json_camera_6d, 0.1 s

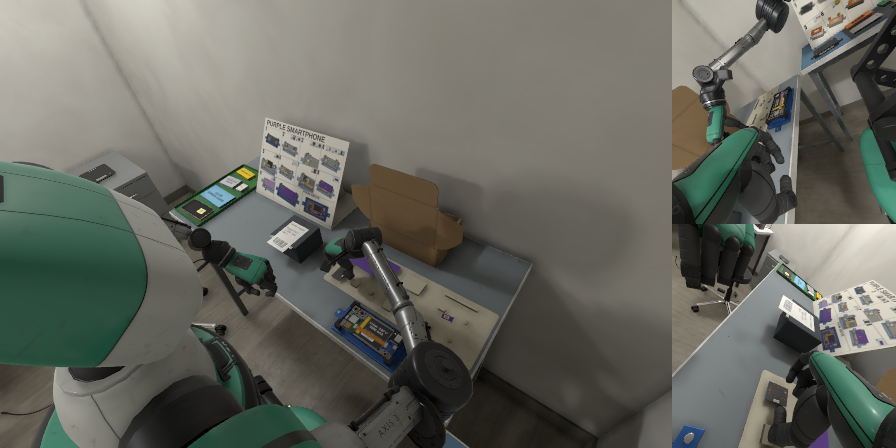R 12 132 909, 12 72 68, -62 -48 62, 21, tips 16 22 106, 17 73 108, 7 43 75, -10 40 66, -21 39 59. L -191 191 855, 27 73 63, -92 1 38, 8, tips 17 -31 106, 18 -63 107, 6 -44 74, -10 -40 66, -21 -39 60. Base. Camera 760, -14 -73 -67
{"right": {"position": [0.012, 0.132, 0.909], "rotation": [-0.774, 0.498, -0.391, -0.621, -0.476, 0.623], "gripper": 0.021, "thumb": [0.016, 0.022, 0.106], "index": [0.017, 0.073, 0.108], "middle": [0.007, 0.043, 0.075], "ring": [-0.010, 0.040, 0.066], "little": [-0.021, 0.039, 0.059]}, "left": {"position": [-0.191, 0.191, 0.855], "rotation": [-0.274, 0.682, -0.678, -0.924, 0.008, 0.381], "gripper": 0.008, "thumb": [0.017, -0.031, 0.106], "index": [0.018, -0.063, 0.107], "middle": [0.006, -0.044, 0.074], "ring": [-0.010, -0.040, 0.066], "little": [-0.021, -0.039, 0.060]}, "base": [0.000, 0.000, 0.000]}

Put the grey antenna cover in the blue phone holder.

{"right": {"position": [0.009, 0.130, 0.926], "rotation": [-0.674, 0.562, -0.480, -0.728, -0.396, 0.559], "gripper": 0.021, "thumb": [0.016, 0.021, 0.107], "index": [0.017, 0.073, 0.108], "middle": [0.007, 0.043, 0.074], "ring": [-0.010, 0.040, 0.066], "little": [-0.021, 0.039, 0.059]}, "left": {"position": [-0.191, 0.191, 0.855], "rotation": [-0.274, 0.682, -0.678, -0.924, 0.008, 0.382], "gripper": 0.008, "thumb": [0.017, -0.030, 0.106], "index": [0.017, -0.064, 0.108], "middle": [0.006, -0.044, 0.074], "ring": [-0.010, -0.040, 0.066], "little": [-0.021, -0.039, 0.059]}, "base": [0.000, 0.000, 0.000]}
